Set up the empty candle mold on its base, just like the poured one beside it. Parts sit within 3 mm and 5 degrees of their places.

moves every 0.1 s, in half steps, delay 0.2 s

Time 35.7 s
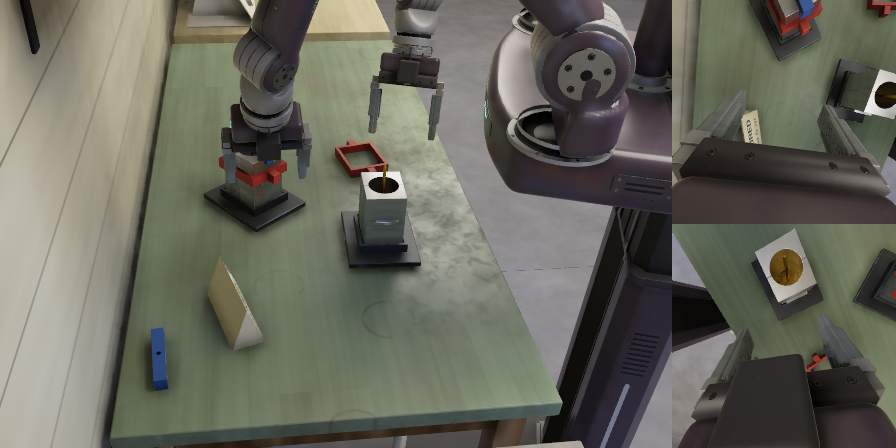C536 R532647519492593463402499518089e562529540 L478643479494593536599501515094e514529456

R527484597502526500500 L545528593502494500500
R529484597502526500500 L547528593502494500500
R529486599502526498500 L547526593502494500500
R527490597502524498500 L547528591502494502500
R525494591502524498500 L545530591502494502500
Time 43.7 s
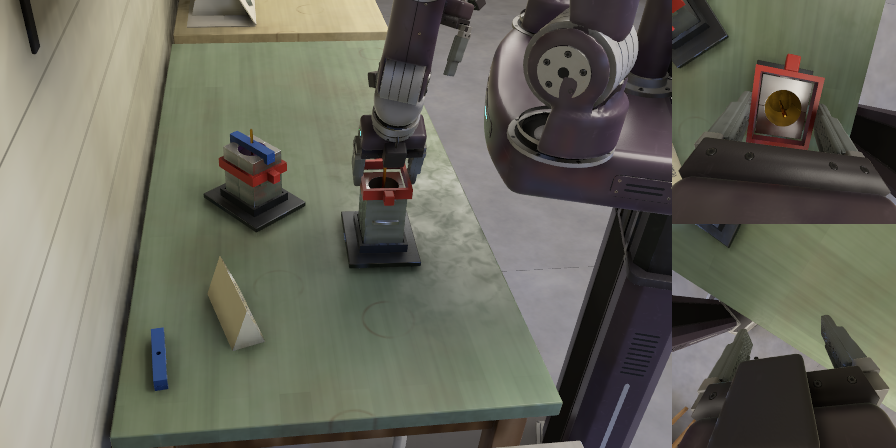C536 R547641575475593472423499564093e575524569 L523656499496593537600501509079e540536468

L502512500
L502520498
L500526498
L500530498
L500528500
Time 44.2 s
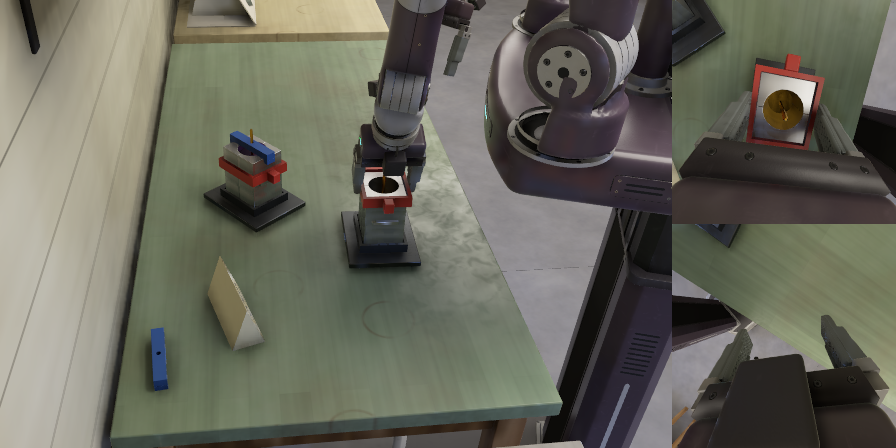C536 R547641575475593472423499564093e575524569 L524661499496593537600501509079e539539468

L500522500
L502514498
L502508498
L502504498
hold
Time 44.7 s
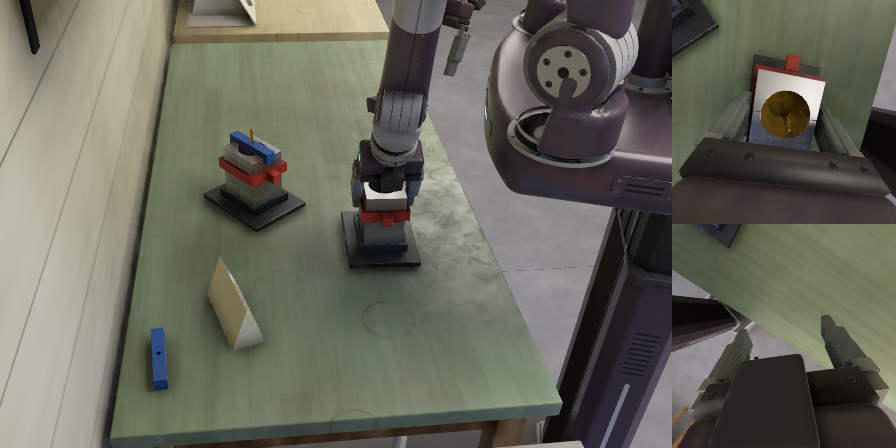C536 R547641575475593472423499564093e575524569 L523667499496593537600501509079e538546469

hold
L500502500500500500515
hold
hold
hold
L500486498
